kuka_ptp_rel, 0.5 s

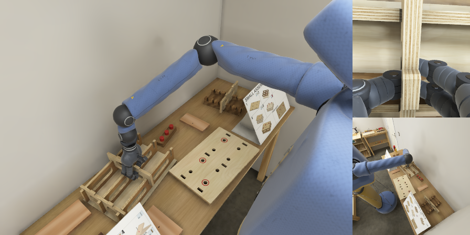R joints 88 5 -111 87 -65 0 69, 727 158 92, -1 6 -100, -22 97 6, 0, tips 0 -4 172, 15 7 175, -15 8 176. Torso joints 855. Base. Camera 45 472 1083, 56 -49 -67, -70 -72 -5

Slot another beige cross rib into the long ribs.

PTP_REL {A1 0.09, A2 0.41, A3 0.01, A4 0.27, A5 -0.04, A6 -0.01, A7 -0.17}
GRIP(27.8)
SET_thumb({thumb_x 0.0, thumb_y -20.9, thumb_z 4.1})
SET_index({index_x 0.0, index_y 14.1, index_z 2.6})
SET_middle({middle_x 0.0, middle_y 16.1, middle_z 2.1})
